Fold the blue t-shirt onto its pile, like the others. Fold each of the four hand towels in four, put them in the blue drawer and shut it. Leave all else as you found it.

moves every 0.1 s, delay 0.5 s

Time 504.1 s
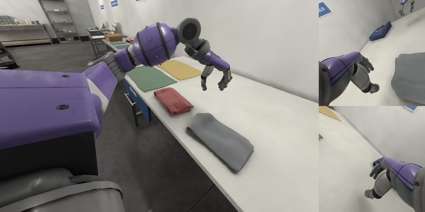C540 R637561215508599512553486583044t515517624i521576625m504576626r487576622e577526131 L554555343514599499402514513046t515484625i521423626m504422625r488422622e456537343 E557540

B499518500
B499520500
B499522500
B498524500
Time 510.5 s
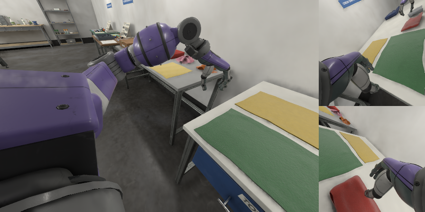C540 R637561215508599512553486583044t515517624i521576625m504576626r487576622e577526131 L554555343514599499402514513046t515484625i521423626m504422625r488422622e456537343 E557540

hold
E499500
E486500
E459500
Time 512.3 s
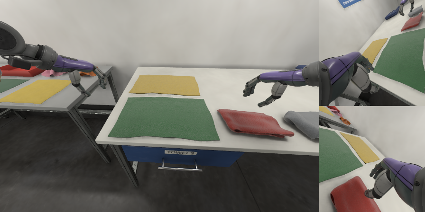C541 R588561335494599513460486591044t515517624i521576625m504576626r487576622e625526238 L435555337509599511435514426046t515484625i521423626m504422625r488422622e381537255 E501540

R492503502499502500500i500501500m500501500r500501500 L505505502499496500500
R483506504499505500500t500499500 L509510504499492500500i500499500
R480508505499506499500 L511512505499490501500
R480508504498505499500i500501500m500501500r500501500 L511512505499490501500t500501500m500499500r500499500
R480508504498506500500t500499500 L512512504498490501500
R480508504499506500500t500499500 L511513504498490501500
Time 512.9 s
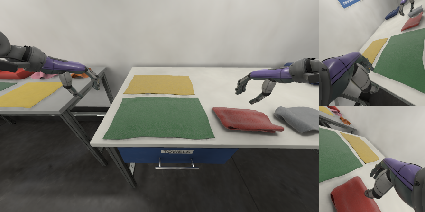C541 R586561337494599513459486590044t515517624i521576625m504576626r487576622e624526241 L434555336509599511436514424046t515484625i521423626m504422625r488422622e381537253 E500540

R480508504499505499500 L511512505499490501500
R479508504498505499500t500499500i500501500m500501500r500501500 L511512505499490500500i500499500
R479508505498506500500 L512512505499490500500
R480508505499506500500t500499500r500502500e491493517 L511512505498490501500t500501500m500499500
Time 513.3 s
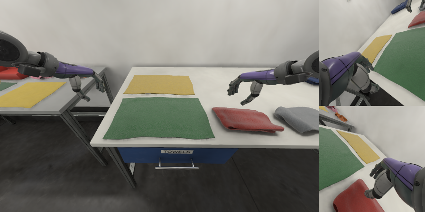C540 R577564339496599510466489594046t515517624i521577625m504577626r487577622e622524246 L438560338506599510448512415047t515484625i521422626m504422625r488421622e383538256 E500540

R480508504499506499500 L511512505498490501500
R480507504498505499500t500499500i500501500m500501500 L511512505499490501500r500499500
R480508504498505500500 L511512504499490501500
R481507505499505500500 L511511504499491501500
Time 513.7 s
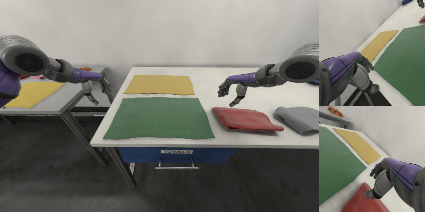C541 R569568340497600508474491596047t515516624i521578625m504578626r487578622e620523253 L443565340504600508461509408048t515485625i521422626m504422625r488421622e385540260 E500540

R488505503 L507507503499494500500
R496501501500502500500
hold
R500500499500500500500
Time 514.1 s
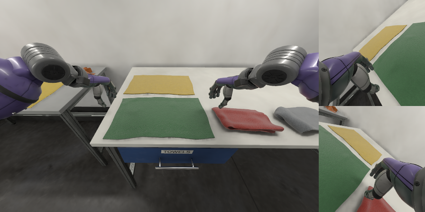C540 R560571342499600506483494598049t515515624i521579625m504579626r487580621e616521260 L448570342502600506475506403049t515485625i521421626m504421625r488421622e389543266 E500540

R499501500 L500501500
R496506502499502500500 L503506501500497501500
R492511504498504500500 L506511503499493501500
R490515505498506500500 L509515503498491500500
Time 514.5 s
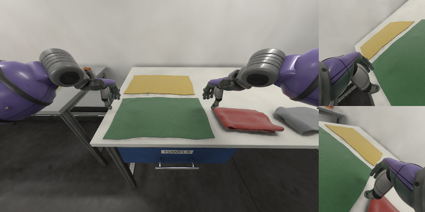C541 R556573343499600505487494599049t515515624i521579625m504579626r487580621e614521263 L450573343501600505482505402049t515485625i521421626m504421625r488420622e390544268 E500540

R490515505499506500500 L509515503498492500500
R490514504499506499500 L508514503499492500500
R490514504499505499500e489500513 L507514503499492500500e509503509
R494512503499503500500 L505512502499495500500
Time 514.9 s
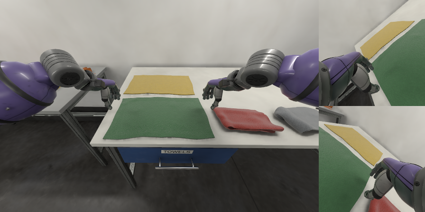C540 R556573343499600505488495599049t515515624i521579625m504579626r487580621e613521264 L451574343501600505484505401049t515485625i521421626m504421625r488420622e391544268 E500540

R498510501 L502510501
R500509500 L500509500
R500508500 L500508500
R500508500 L500509500
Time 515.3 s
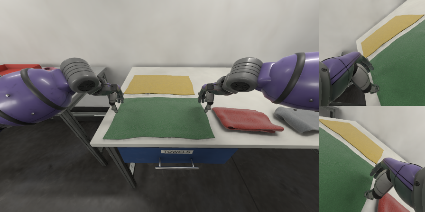C540 R551580345500600502498498600049t515515624i521579625m504579626r487580621e608522271 L454581345500600503498503400049t515485625i521421626m504421625r488420622e396547273 E500540

R500509500 L500509500
R500509500 L500509500
R500508500 L500508500
R500505500 L500505500
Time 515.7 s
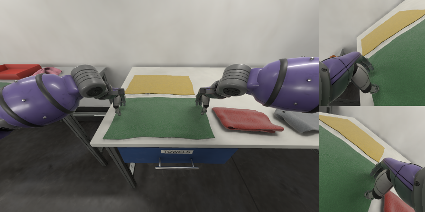C540 R550585346500600501499499600049t515515624i521579625m504579626r487580621e607523272 L455585345500600502501502400049t515485625i521421626m504421625r488420622e396549273 E500540

hold
hold
Rt500503500i500499500m500499500r501495500 Lt500497500i500502500m500501500r500505500
Rt501509499i499496499m500497499r501494500 Lt501492499i500505499m500502499r500507500
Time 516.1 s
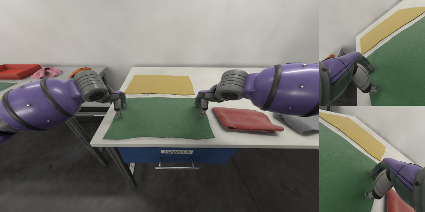C541 R550589346500600502499498600049t515515624i521579625m504579626r487580621e607525273 L455589345500600502501502400049t515485625i521421626m504421625r488420622e396550273 E500540

Rt501514498i499493499m500496499 Lt501487498i500508499m500504499
Rt501514498i500492499m500495499r500497500 Lt501487498i500507499m500505499r500504500
Rt501514497i500491499m500495499r500497500 Lt501486498i500508499m500506500r500503500
Rt500508499m500495500r500496500 Lt500491499m500505500r500504500
Rt500507499i500494500m500495500r500495500 Lt500492499i500507499m500505500r500504500
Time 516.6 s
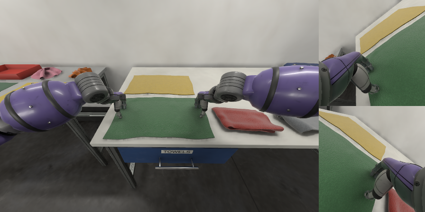C540 R550589346500600502499498600049t515515624i521579625m504579625r487578622e607525273 L455589345500600502501502400048t515485625i521422626m504421625r488422622e396550273 E500540

Rt500503500m500496500r500495500 Lt500497500m500504500r500505500
Rt500505499i500495500m500496500r500495500 Lt500497500i500505500m500504500r500505500
Rt500502500m500497500r500496500 Lt500499500i500503500r500504500
Rt500505499i500495499m500496500r500496500 Lt500495499i500504500m500504500r500504500
